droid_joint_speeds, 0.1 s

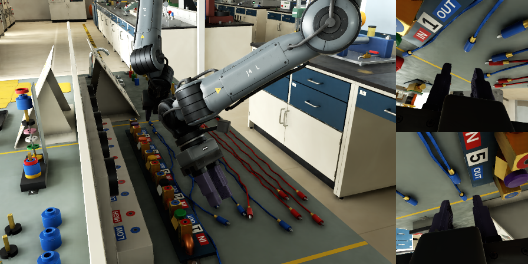R joints 50 17 -126 65 -68 -37 74, 306 -330 60, 2 -60 -80, 99 -7 7, 32. L joints 7 10 -38 63 -33 -98 13, 278 218 60, -29 53 -80, -83 -56 -7, 32. Torso joints 737. Base. Camera 535 837 493, -29 -87 -39, -95 32 0

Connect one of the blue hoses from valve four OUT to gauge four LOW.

[-0.37, -0.35, 0.04, -0.82, -0.04, -0.12, -0.56, 0.66, 0.45, -0.32, -0.47, -1.06, 0.14, 0.23, -0.21, 0.66, 0.007, 0.000, 0.000, 0.00]
